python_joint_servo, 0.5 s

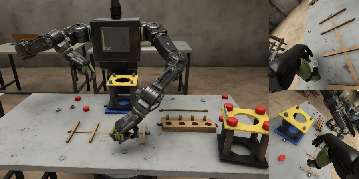R joints 69 54 -60 121 103 -74 -27, 365 -122 1020, 1 0 -100, -1 100 0, 55, tips 15 12 125, 24 82 125, 6 82 125, -10 40 66, -21 39 59. L joints 68 23 -76 52 100 -57 -53, 607 104 837, -1 1 -100, -34 94 1, 24, tips 16 -20 106, 17 -74 108, 6 -44 74, -10 -40 67, -21 -39 60. Torso joints 434. Base. Camera 1297 210 1359, -92 -8 -39, -8 100 -3
right.servo_j([1.209, 0.942, -1.042, 2.107, 1.790, -1.294, -0.478])
right.gripper.move(0.055)
right.move_thumb(0.015, 0.012, 0.125)
right.move_index(0.024, 0.082, 0.125)
right.move_middle(0.006, 0.082, 0.125)
right.move_ring(-0.010, 0.040, 0.066)
right.move_little(-0.021, 0.039, 0.059)
left.servo_j([1.190, 0.399, -1.329, 0.901, 1.747, -0.986, -0.931])
left.gripper.move(0.024)
left.move_thumb(0.016, -0.020, 0.106)
left.move_index(0.017, -0.074, 0.108)
left.move_middle(0.006, -0.044, 0.074)
left.move_ring(-0.010, -0.040, 0.067)
left.move_little(-0.021, -0.039, 0.060)
torso.move(0.434)
base.move(0.000, 0.000, 0.000)

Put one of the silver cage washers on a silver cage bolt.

right.servo_j([1.208, 0.943, -1.042, 2.108, 1.790, -1.293, -0.478])
left.servo_j([1.189, 0.273, -1.303, 0.667, 1.762, -0.975, -1.026])
left.move_thumb(0.017, -0.020, 0.107)
left.move_middle(0.006, -0.044, 0.075)
left.move_little(-0.021, -0.039, 0.059)
